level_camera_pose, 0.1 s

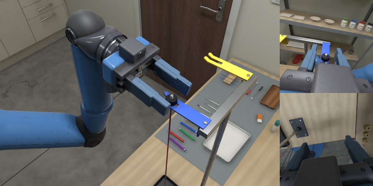R 272 836 162, 0 100 0, 73 0 -68, 94. L 38 301 269, 72 17 -67, -69 0 -73, 47. Camera 1097, -4 73 68, 100 6 0
R568709291500600500573500432094 L509575317572517433431500427047

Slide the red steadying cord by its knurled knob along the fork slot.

L509575317572517432431500427047
